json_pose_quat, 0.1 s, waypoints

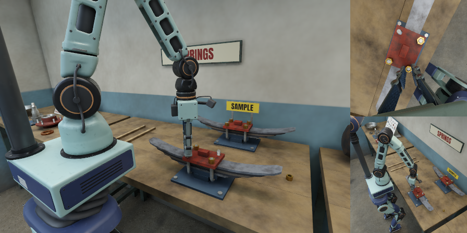R 277 -179 128, -1 1 -100, -80 -60 0, 18. Base. Camera -233 -484 431, 79 54 -29, 55 -83 -6
{"arm": {"position": [0.277, -0.179, 0.128], "rotation": [0.003, -0.895, 0.446, 0.004], "gripper": 0.018}, "base": [0.000, 0.000, 0.000]}

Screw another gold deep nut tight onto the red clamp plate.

{"arm": {"position": [0.277, -0.179, 0.127], "rotation": [0.003, -0.883, 0.469, 0.004], "gripper": 0.000}, "base": [0.000, -0.001, 0.000]}
